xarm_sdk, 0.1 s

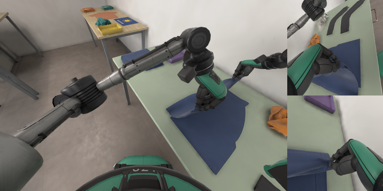R 559 -546 920, 0 0 -100, 100 2 0, 0, tips 18 34 124, 21 50 126, 3 47 125, -13 47 121, -28 49 110. L 311 -203 1004, 0 1 -100, 48 88 1, 0, tips 16 -46 125, 21 -58 125, 5 -38 120, -12 -46 122, -28 -49 109. Base. Head 0 46. Camera 127 -1 1300, 61 0 -79, 0 -100 0
right.set_servo_cartesian([559.1, -545.7, 920.4, 179.8, 0.1, 91.2])
right.set_gripper_position(0)
right.move_thumb(17.6, 34.5, 124.3)
right.move_index(21.2, 50.3, 125.6)
right.move_middle(3.4, 46.9, 125.1)
right.move_ring(-12.6, 47.0, 121.5)
right.move_little(-27.6, 48.9, 109.6)
left.set_servo_cartesian([310.8, -202.6, 1004.1, 179.7, -0.4, 151.1])
left.set_gripper_position(0)
left.move_thumb(16.2, -45.6, 124.8)
left.move_index(21.2, -58.3, 125.4)
left.move_middle(5.0, -38.0, 119.9)
left.move_ring(-12.4, -46.4, 121.9)
left.move_little(-27.8, -48.9, 109.2)
base.move(0.0, 0.0, 0.0)
head.move(-0.1, 45.8)

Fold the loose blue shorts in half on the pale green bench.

right.set_servo_cartesian([560.4, -545.1, 919.8, 179.9, 0.2, 91.2])
right.move_thumb(21.6, 78.4, 99.3)
right.move_index(18.0, 23.7, 111.1)
right.move_middle(5.8, 35.3, 118.1)
right.move_ring(-12.5, 47.6, 121.6)
right.move_little(-27.7, 49.3, 109.6)
left.set_servo_cartesian([312.1, -201.9, 1003.8, 179.8, -0.5, 151.1])
left.move_thumb(21.3, -89.2, 97.6)
left.move_index(19.6, -33.6, 113.7)
left.move_middle(5.6, -34.9, 117.7)
left.move_little(-27.8, -49.1, 108.6)
base.move(-20.1, -16.7, 1.0)
head.move(0.0, 45.8)
